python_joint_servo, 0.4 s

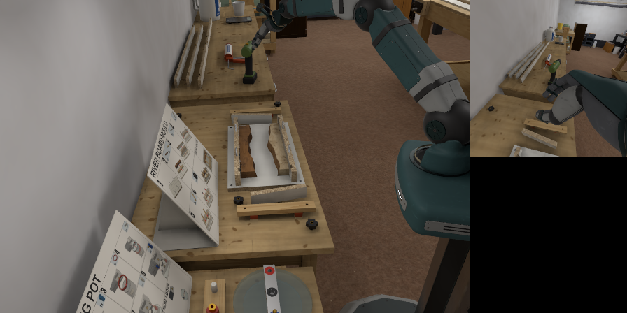R joints 45 46 56 29 51, 649 -536 317, 59 7 -80, 12 -99 0, 31, tips 16 24 125, 23 69 125, 6 70 126. Torso joints 714. Base. Camera 323 863 732, 25 -80 -54, -96 -26 -7
arm.servo_j([0.783, 0.795, 0.970, 0.505, 0.890])
arm.gripper.move(0.031)
arm.move_thumb(0.016, 0.024, 0.125)
arm.move_index(0.023, 0.069, 0.125)
arm.move_middle(0.006, 0.070, 0.126)
torso.move(0.714)
base.move(0.000, 0.000, 0.000)

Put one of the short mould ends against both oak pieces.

arm.servo_j([0.781, 0.793, 0.974, 0.503, 0.890])
arm.move_thumb(0.015, 0.024, 0.125)
arm.move_middle(0.006, 0.069, 0.125)
base.move(0.000, 0.000, -0.037)
